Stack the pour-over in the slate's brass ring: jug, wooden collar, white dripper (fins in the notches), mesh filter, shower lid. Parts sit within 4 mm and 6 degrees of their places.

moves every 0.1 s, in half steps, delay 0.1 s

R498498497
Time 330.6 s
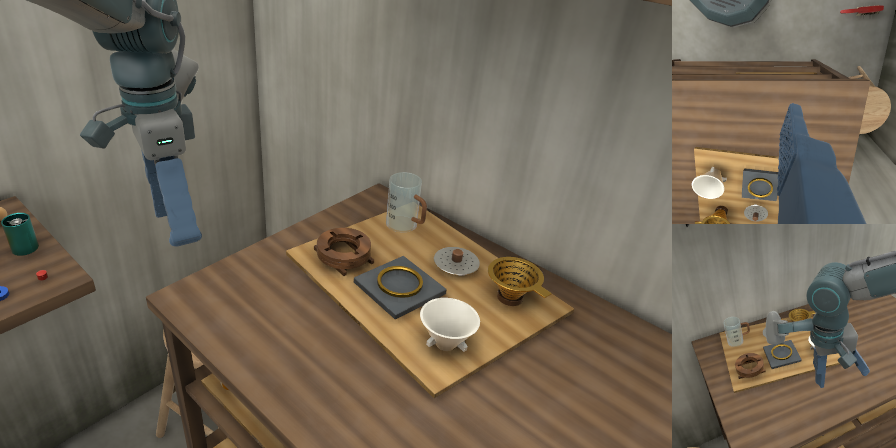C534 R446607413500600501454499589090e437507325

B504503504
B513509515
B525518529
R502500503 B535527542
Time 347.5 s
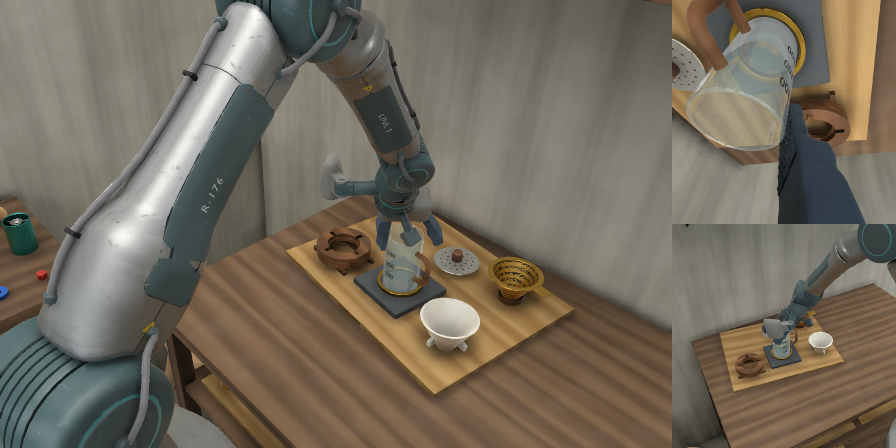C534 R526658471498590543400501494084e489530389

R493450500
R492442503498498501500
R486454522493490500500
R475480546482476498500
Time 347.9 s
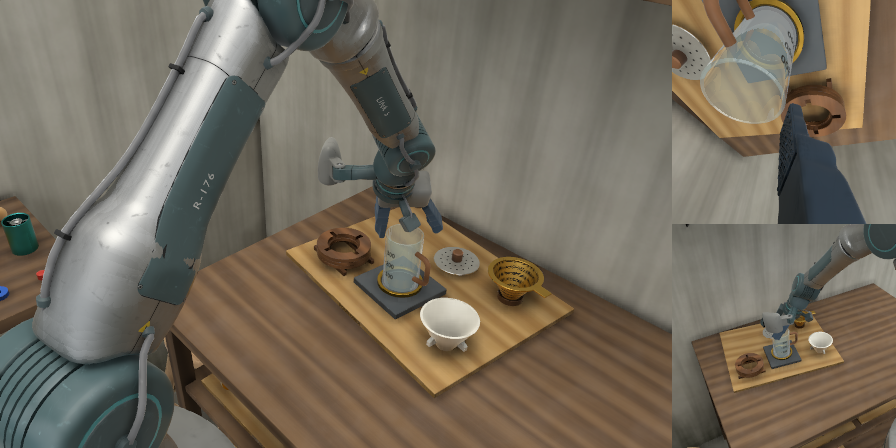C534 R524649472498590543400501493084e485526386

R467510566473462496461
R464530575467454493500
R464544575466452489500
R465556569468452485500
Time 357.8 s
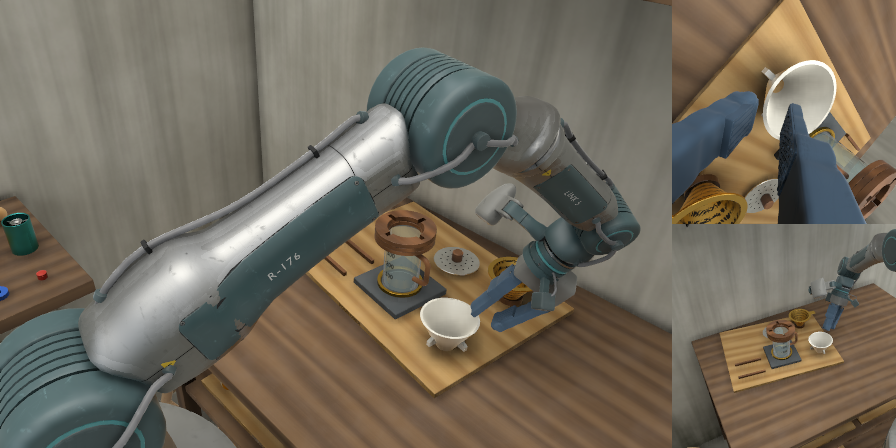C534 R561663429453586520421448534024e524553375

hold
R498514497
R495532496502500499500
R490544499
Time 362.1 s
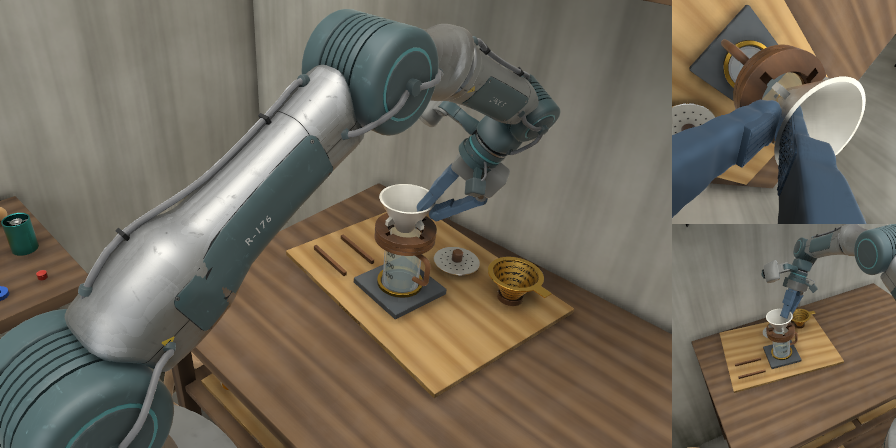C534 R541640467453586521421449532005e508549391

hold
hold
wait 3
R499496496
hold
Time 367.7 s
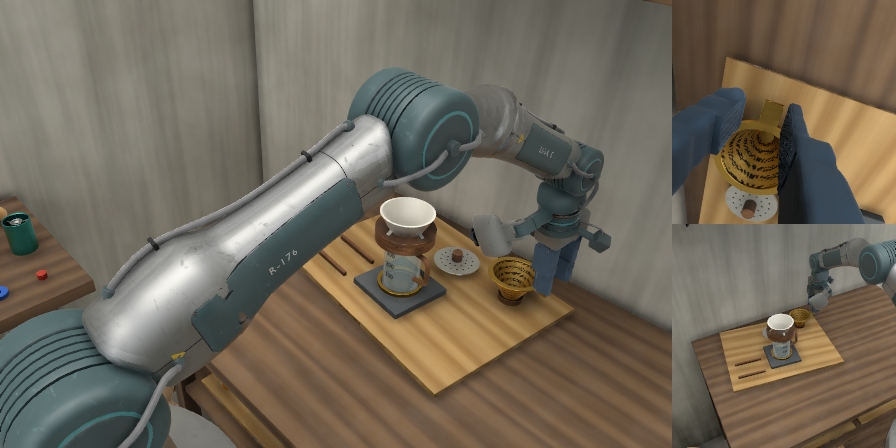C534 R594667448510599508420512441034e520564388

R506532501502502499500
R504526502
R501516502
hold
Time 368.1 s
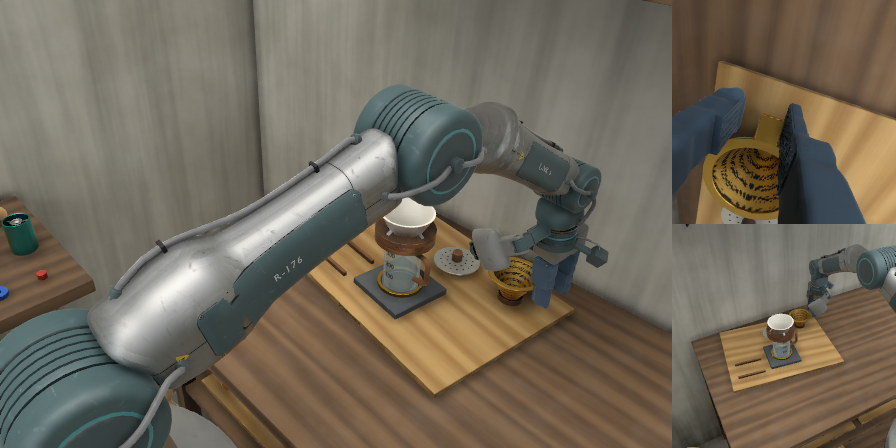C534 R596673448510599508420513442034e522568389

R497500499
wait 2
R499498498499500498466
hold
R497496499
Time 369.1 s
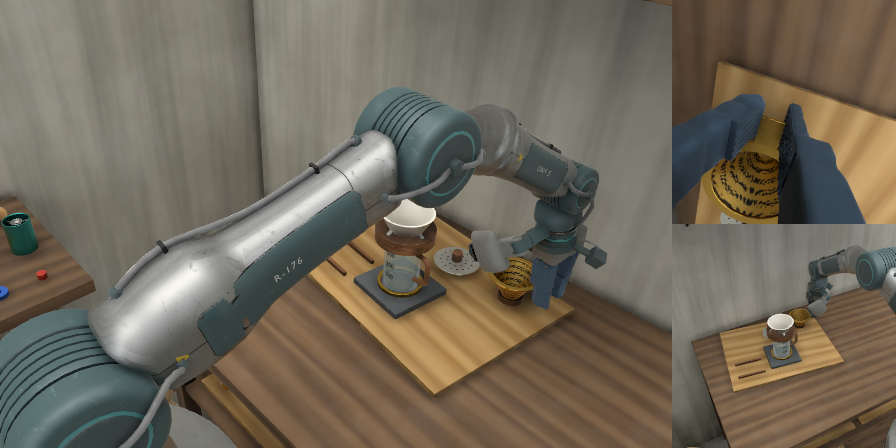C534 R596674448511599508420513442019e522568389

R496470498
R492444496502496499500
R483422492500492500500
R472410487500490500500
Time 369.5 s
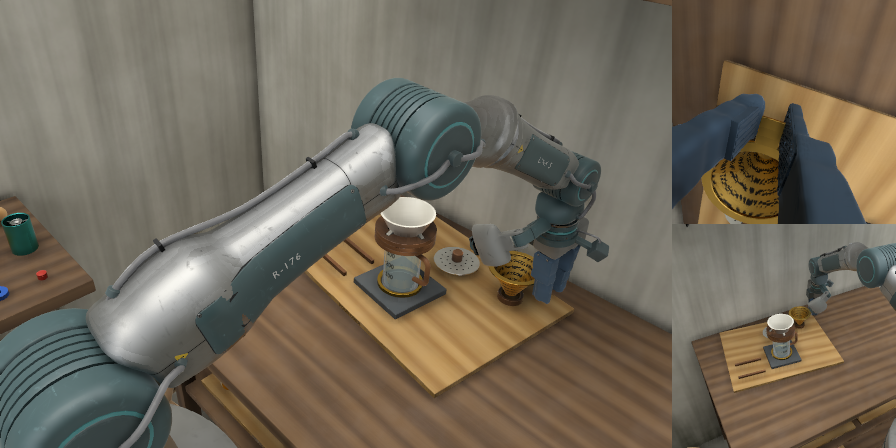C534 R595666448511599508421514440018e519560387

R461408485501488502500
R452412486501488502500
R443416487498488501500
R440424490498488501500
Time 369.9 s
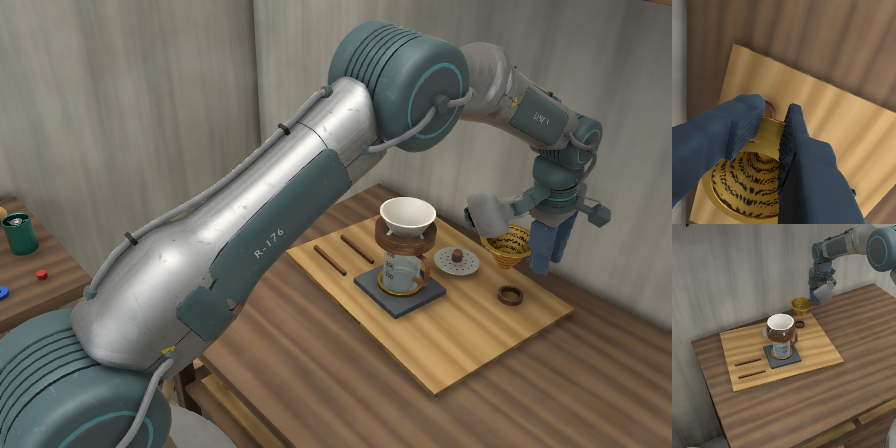C534 R587648445510599510426514434018e511543382

R442436493498488501500
R453452498498492501500
R467468501
R481480501
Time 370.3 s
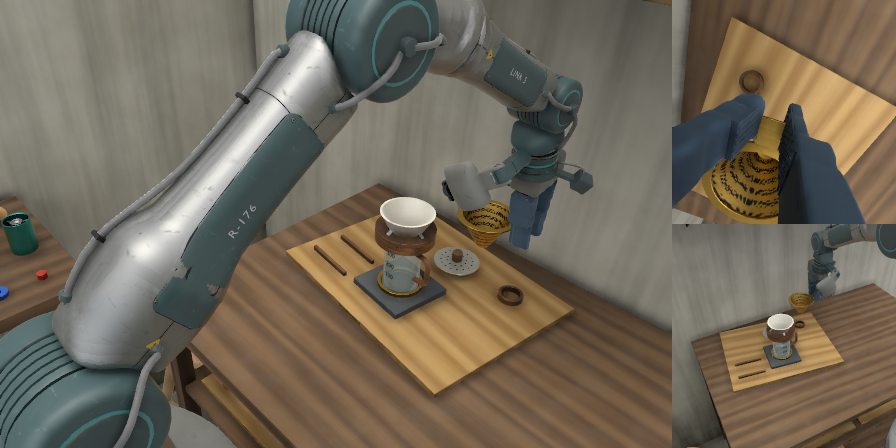C534 R576636444510599509431514429018e504534380

hold
R496496498
hold
hold
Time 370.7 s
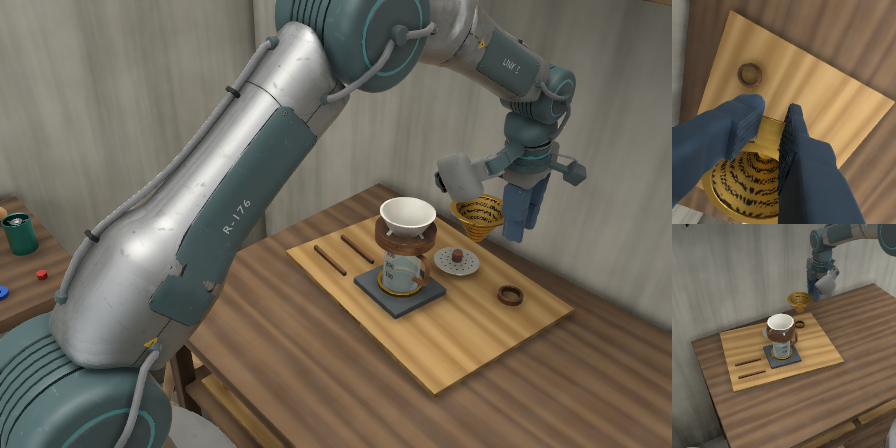C534 R575635444509599509431513429018e503533379

R484480506500496500500
R467462515500494500500
R440450528500490500500
R419454540498486501500
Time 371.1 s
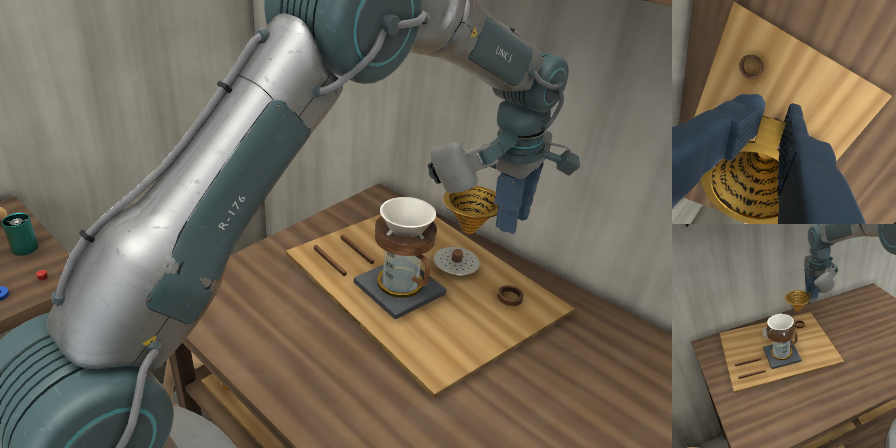C534 R569629447509599510434513426018e499529379

R407476545498484501500
R410506546498484501500
R430540535498486501500
R452560522499488503500
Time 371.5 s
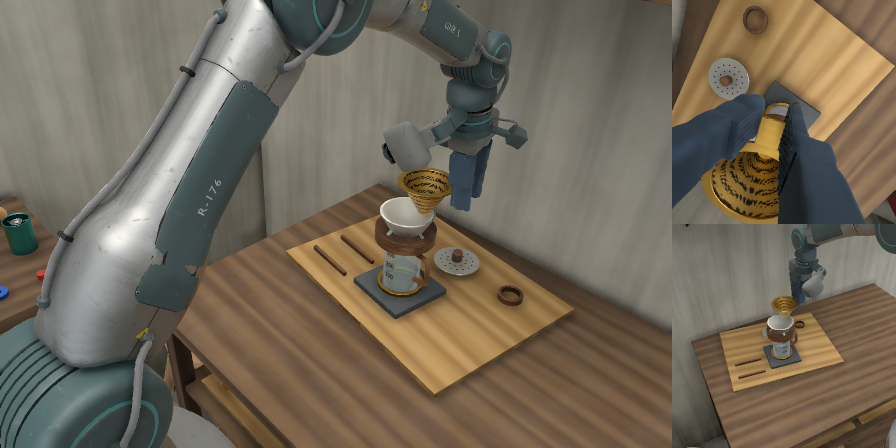C534 R551629457508599509443512419018e490527383

R475558509
R491540501
R498518497
hold
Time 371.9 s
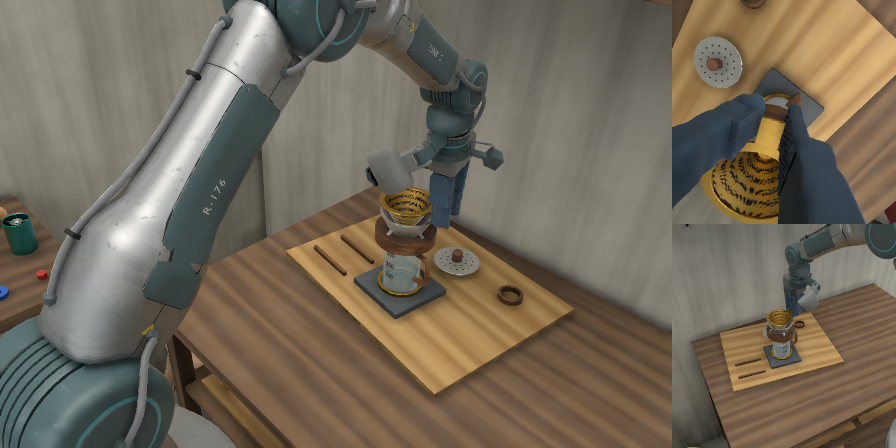C534 R548639458507599509445511417018e491529386

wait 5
R501498497
hold
hold
hold
R499506498
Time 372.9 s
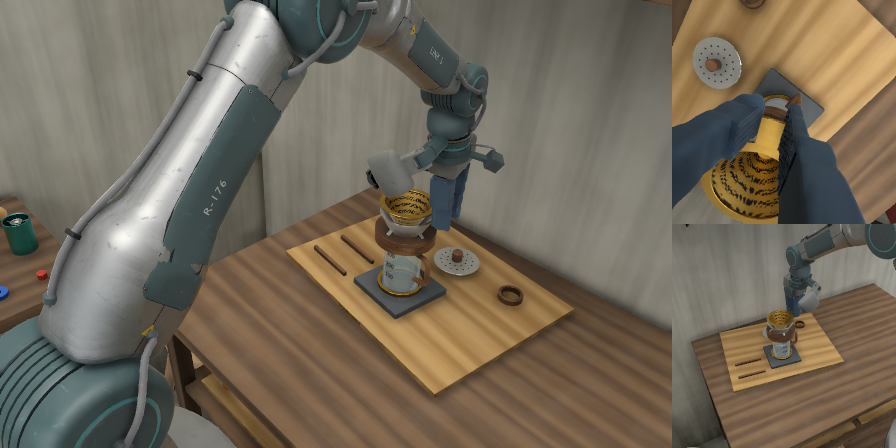C534 R548639458507599509445511417018e491530386

R499516498
R499520498
R498516497
R498508497
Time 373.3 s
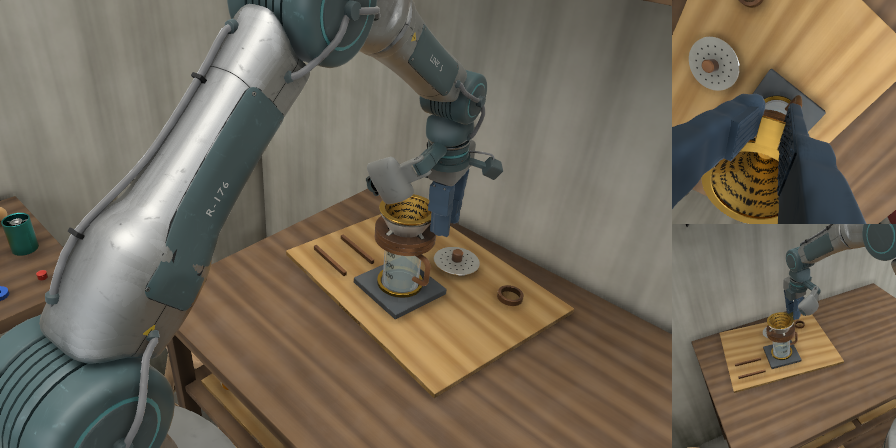C534 R548643458507599509445511417018e492531387

hold
R501498497499500498500
hold
hold
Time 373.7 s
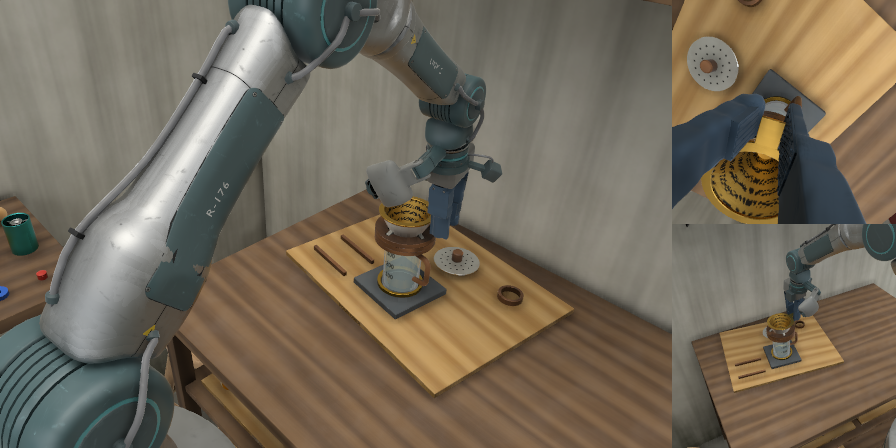C534 R548644458507599509445511417018e492531387

R499498498500500500511
hold
hold
hold
R498496497
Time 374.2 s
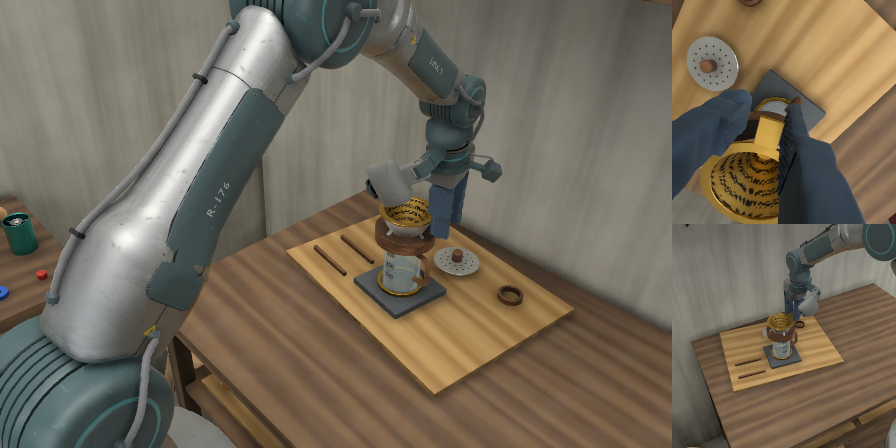C534 R548644458507599509445511417030e492531387

R496494493
R494488492
R494474492
R498462494
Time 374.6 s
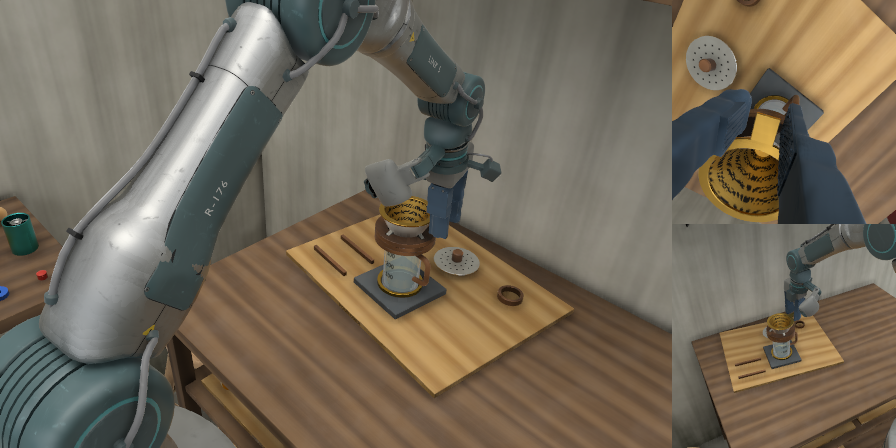C534 R547641457507599509445511417030e491529386

R512462497499496498500
R528474503499488498509
R551500514496468498500
R568524529492448496500
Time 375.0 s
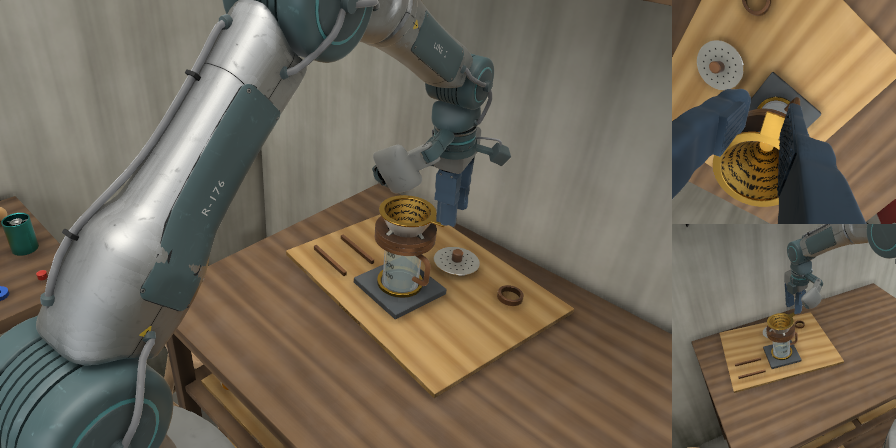C534 R553637458507599508455511412039e494531386

R569544543491436494500
R562552553492432491500
R547558560493432490500
R533562567495434489500
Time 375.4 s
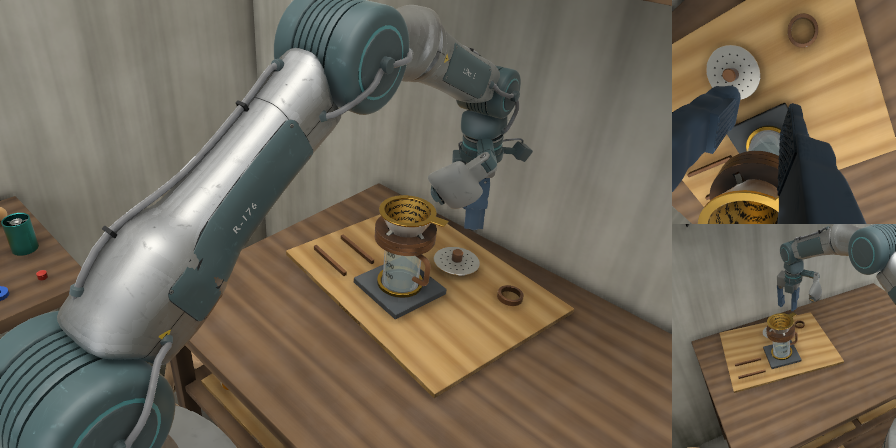C534 R566648469509599505501505400039e503550397

R521568570497434488500
R511570570498434487500
R502570561499442488500
R497564545502456492500
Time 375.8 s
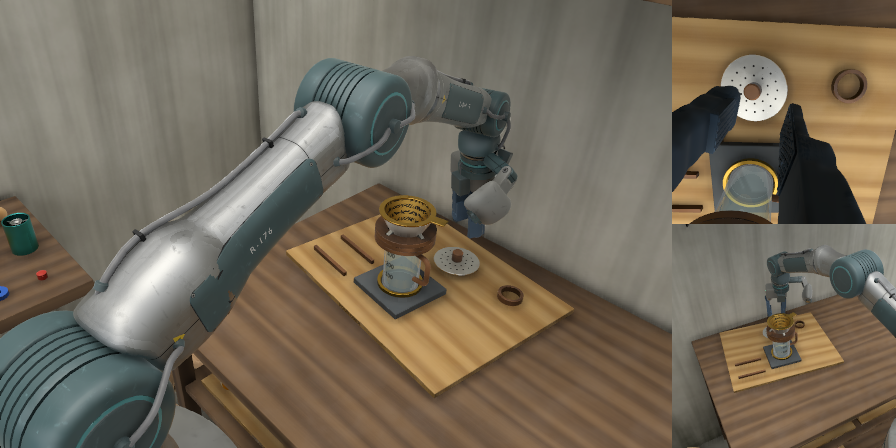C534 R569662484513599507546501411039e505570406

R495550528501476494500
R496532512
R497514502
hold
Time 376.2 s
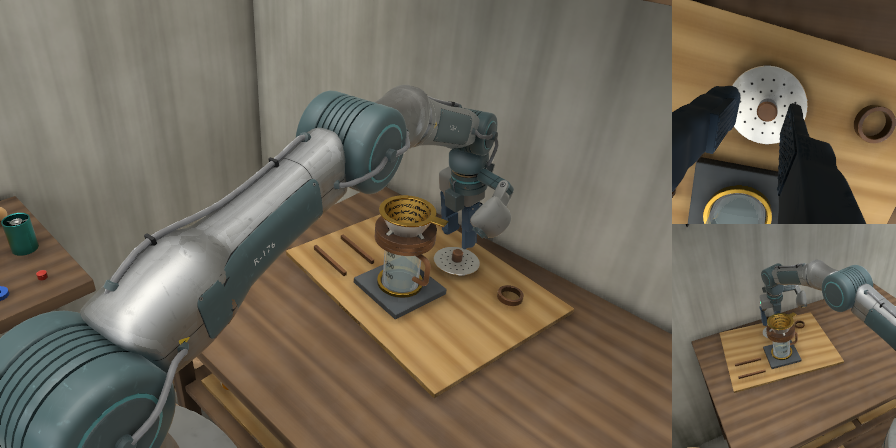C534 R568671488515599509555499416039e505577408

hold
hold
R499512498503500498500
R499528498506500498500
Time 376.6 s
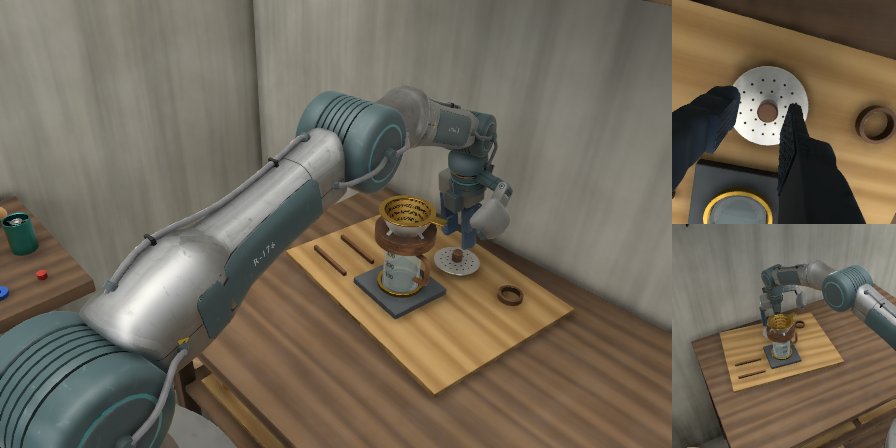C534 R568672488515598510555500416039e505577408

R497536499
R497534499
R496528501
R498518501
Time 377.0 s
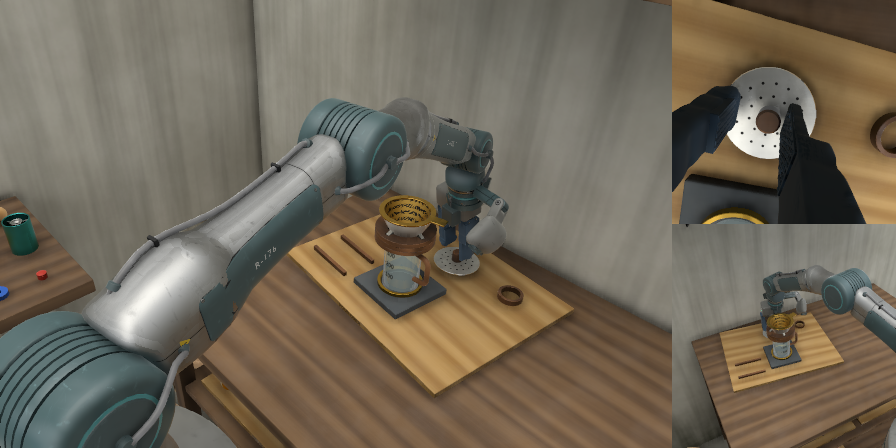C534 R568679488515598512555501416039e505580409

hold
R498500497
R498496497
hold
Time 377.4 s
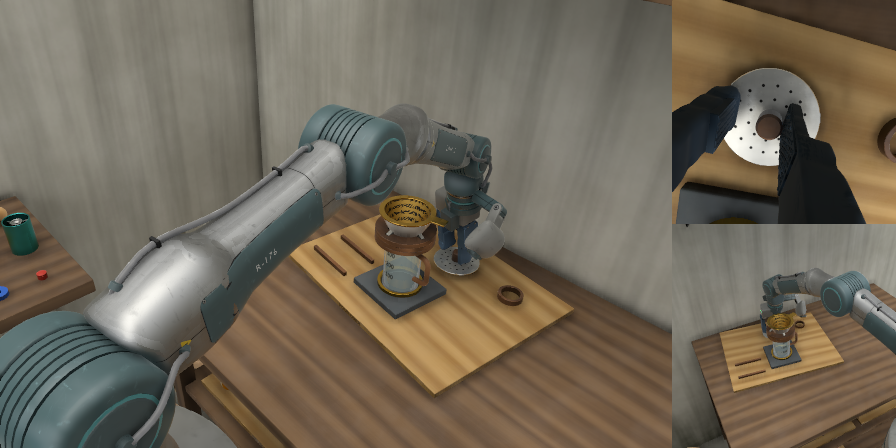C534 R568681489516598512555501416039e505581409

R499496498500500500462
hold
hold
hold
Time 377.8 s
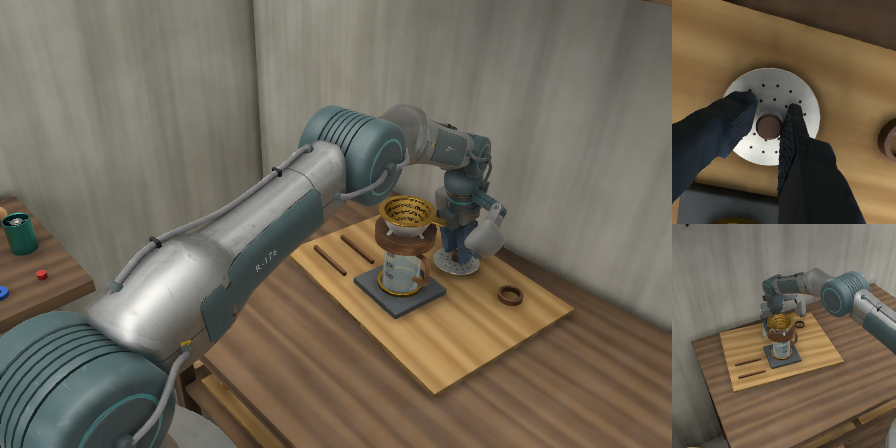C534 R568680489515598512555501416021e505582409

R499494496
R498476494
R500450493
R502420484
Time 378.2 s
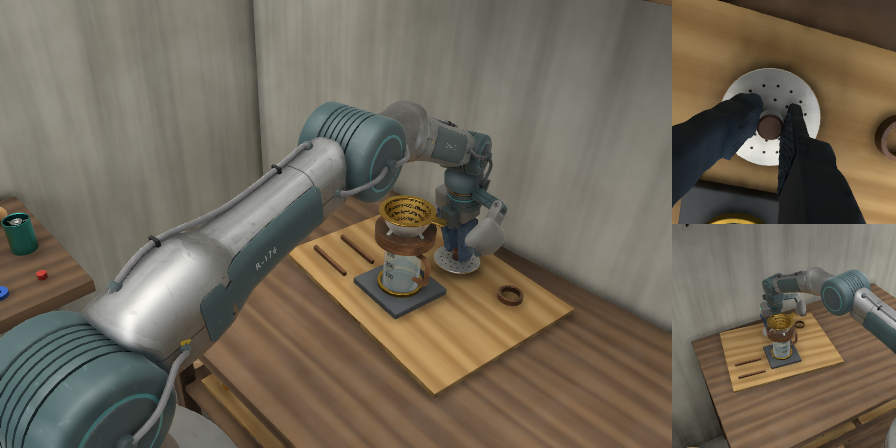C534 R568676489516598512555501416020e505578409

R501402473
R502394460
R502398448
R499404438
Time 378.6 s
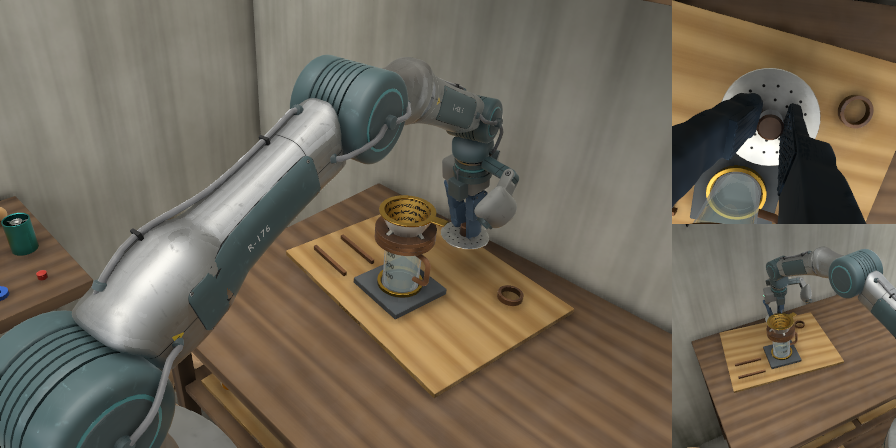C534 R569656481516598512555501416020e503560402

R495408431
R485412428
R471418428
R451426437
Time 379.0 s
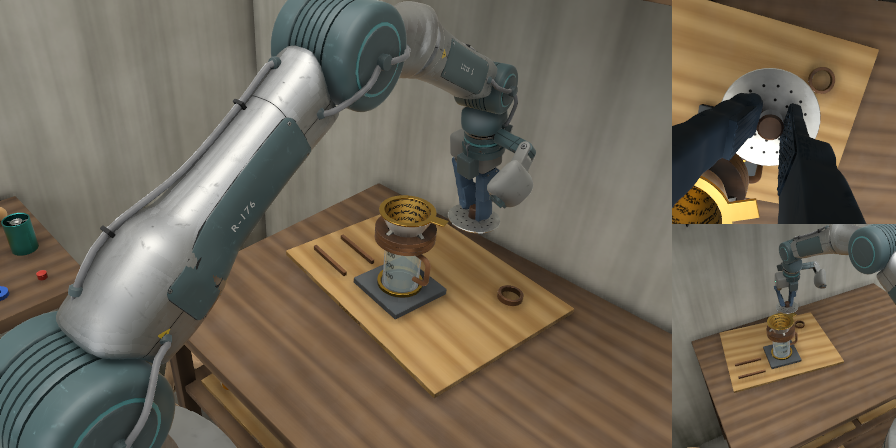C534 R566638467516598512555502416020e499539391

R431436450
R409456479
R398476506
R402498527
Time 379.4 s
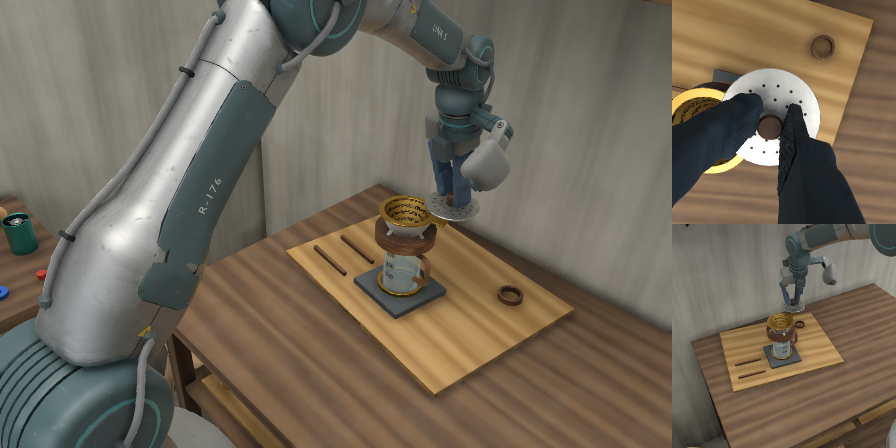C534 R549628462516598512555501416020e487525384

R419512533498500501500
R447522526
R473522513
R489512502
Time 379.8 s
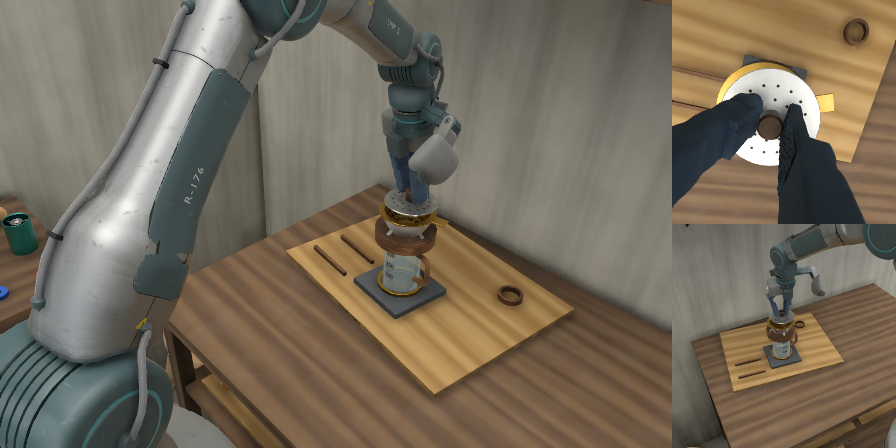C534 R537633467516598511555500416020e482526387

hold
hold
hold
R501504502499500498500
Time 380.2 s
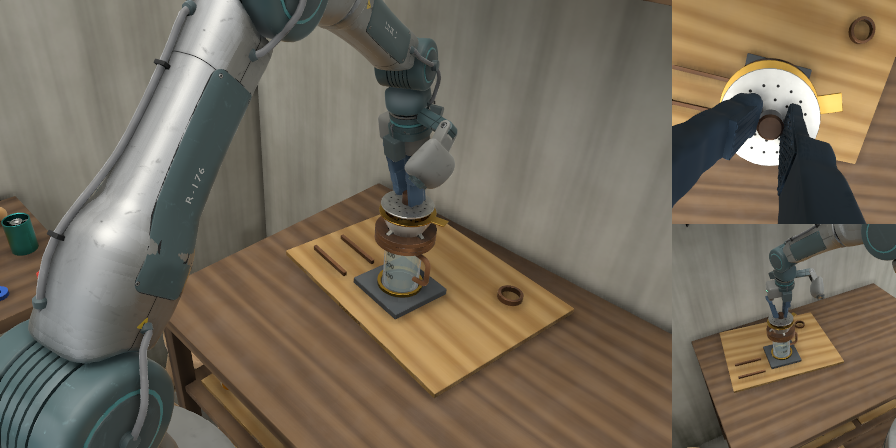C534 R537633467516598511555501416020e482526387

R501512504
R499516503499500498500
R502512499
R499506496
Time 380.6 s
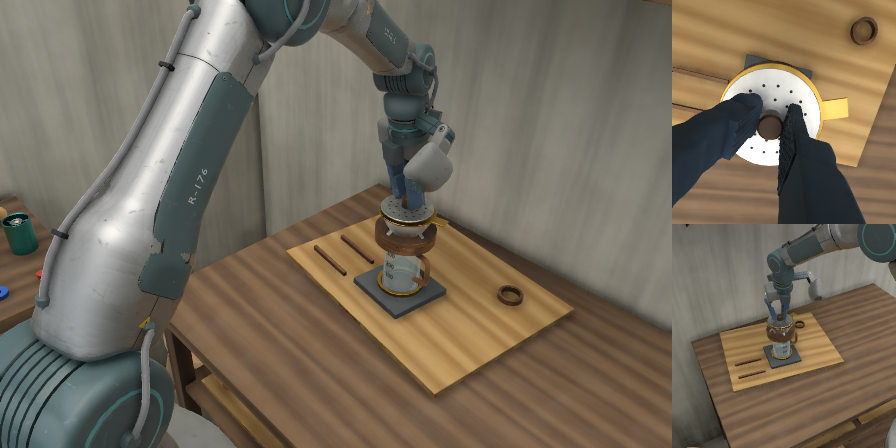C534 R537636468517598510555500416020e483527389

hold
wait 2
R501500497500500500513
hold
hold
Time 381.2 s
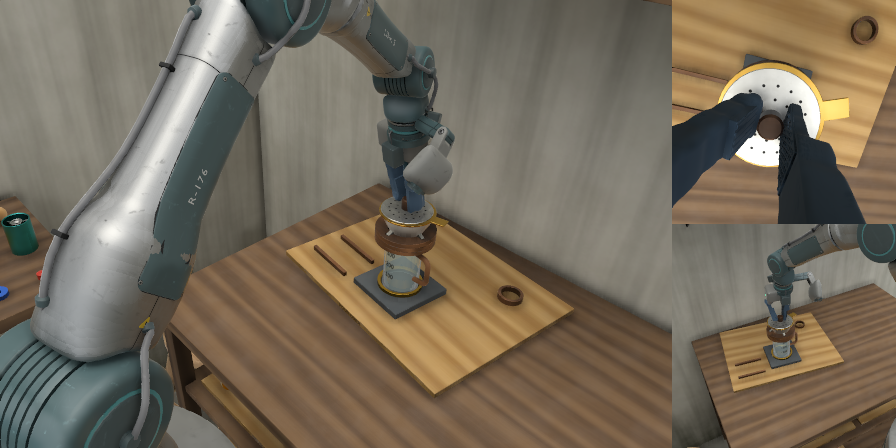C534 R537637468517598510555500416021e483528389

hold
hold
hold
R498492497
R499476496
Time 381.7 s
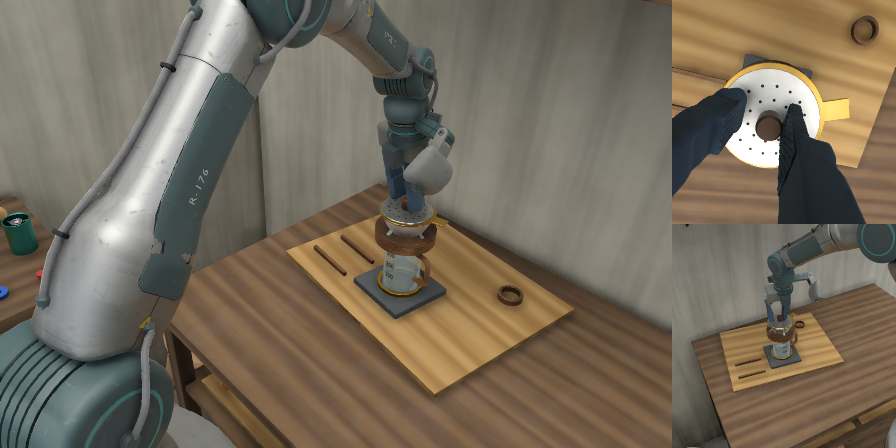C534 R537637468517598510555499416033e483527389

R502456492502500499537
R505428489
R505408489500500500500
R507406488
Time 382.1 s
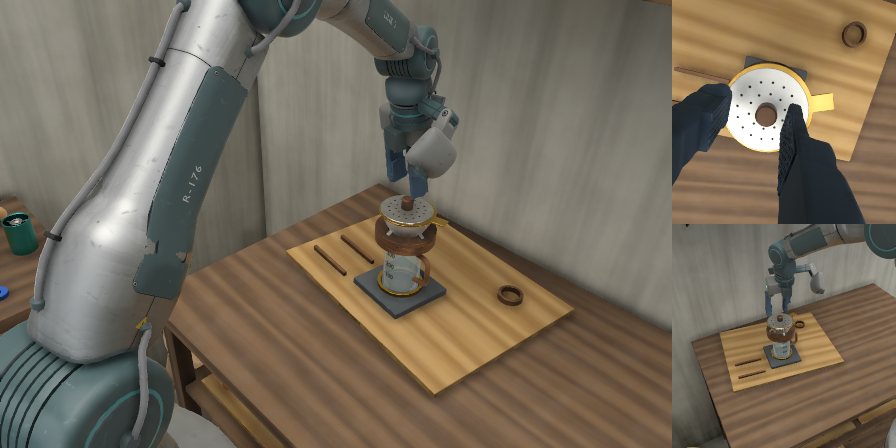C534 R538623467517598511555500416070e481523385

R508418487
R508440490
R504460492
R501480494
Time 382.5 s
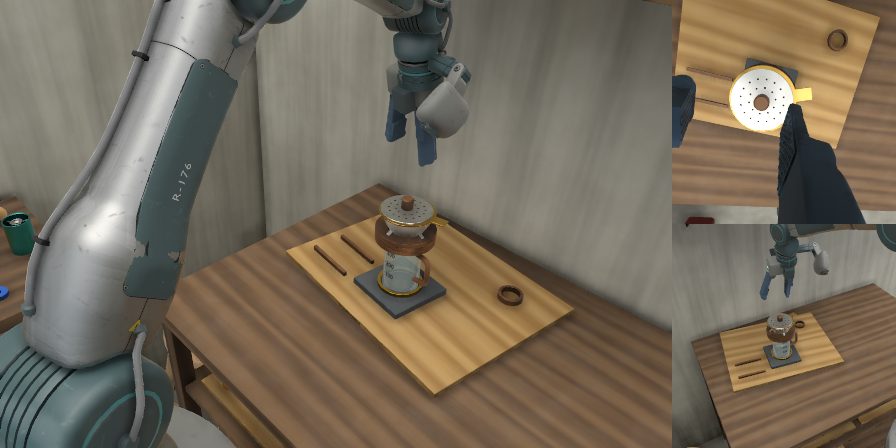C534 R539611465517598511555500416070e479520381

hold
R501498497
hold
hold
hold
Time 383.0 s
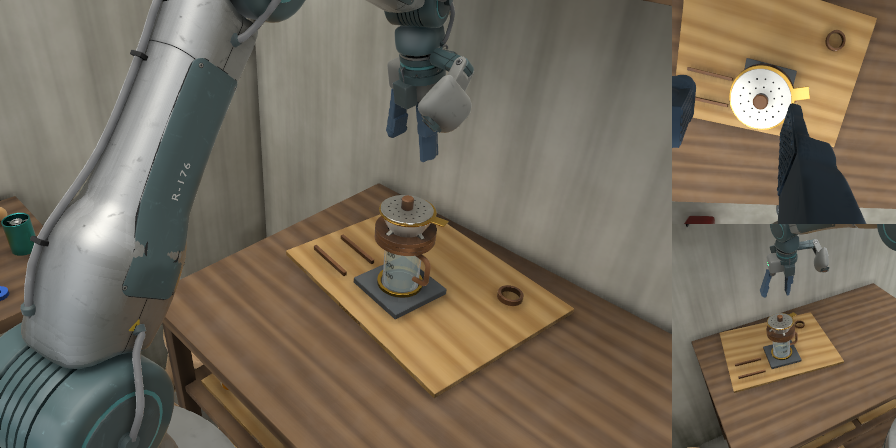C534 R539610465517598510555499416070e479520381

hold
hold
hold
hold
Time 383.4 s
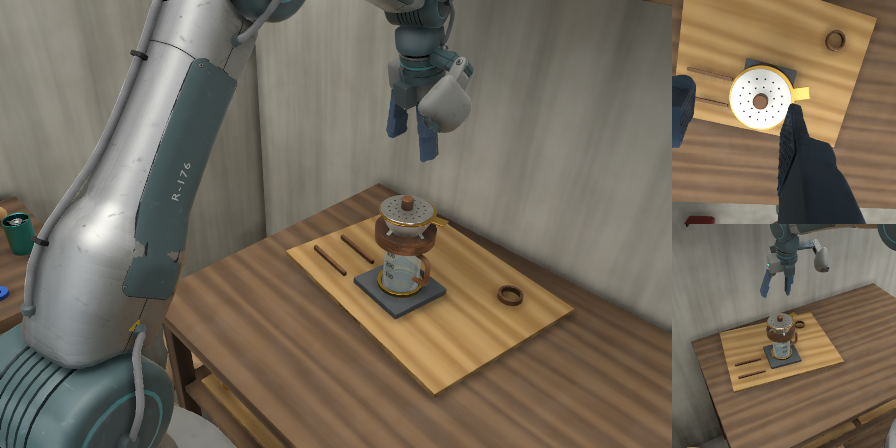C534 R539610465517598510555499416070e479520381

hold
hold
hold
hold
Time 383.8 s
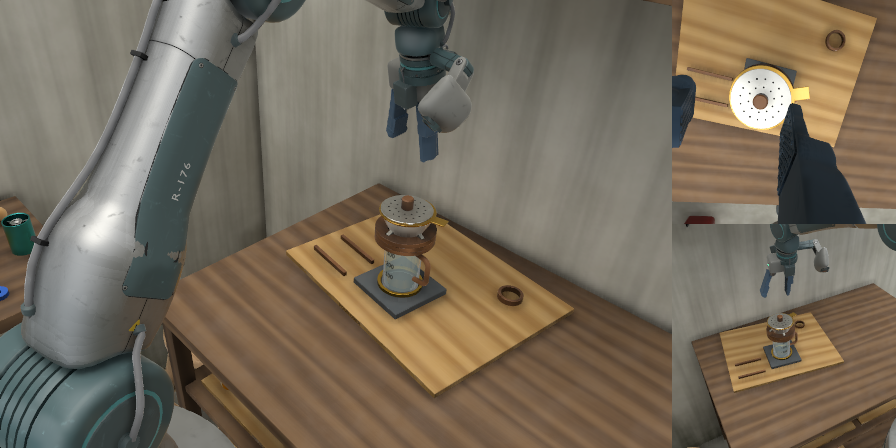C534 R539610465517598510555499416070e479520381

done
